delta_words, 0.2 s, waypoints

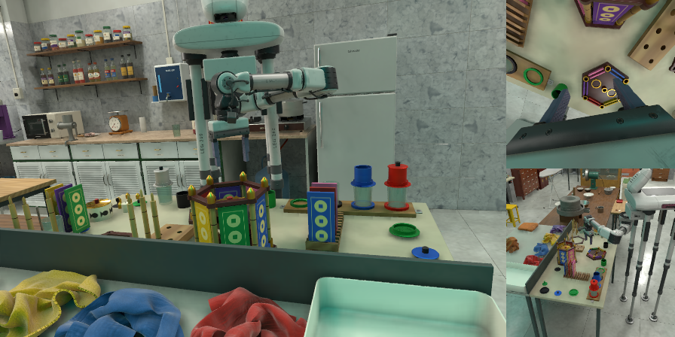R -79 211 1002, 1 100 0, -90 1 -43, 81. Base. Camera 416, -2 24 97, 100 8 0

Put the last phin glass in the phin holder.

R left 104 up 9 near 10 cw 4 B500500500
